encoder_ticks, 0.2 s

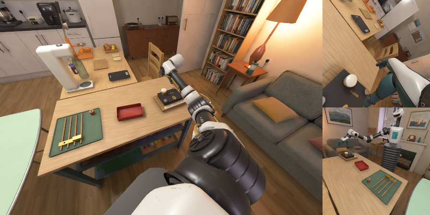R joints 31 52 76 32 -68 0, 516 -650 967, 0 -26 -97, 96 -26 7, 96, tips 15 -12 123, 23 106 124, 6 106 125, -10 40 66, -21 39 60. Torso joints 331. Base. Head -48 46. Camera 68 -66 1431, 44 -51 -74, -74 -67 3
2401,2643,2914,2417,1269,2043,96,15,-12,123,23,106,124,6,106,125,-10,40,66,-21,39,60,331,0,0,2048,1506,2566

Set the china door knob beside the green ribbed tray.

2418,2644,2900,2476,1237,2101,96,15,-12,123,23,106,124,6,106,125,-10,40,66,-21,39,60,331,0,0,2048,1506,2566
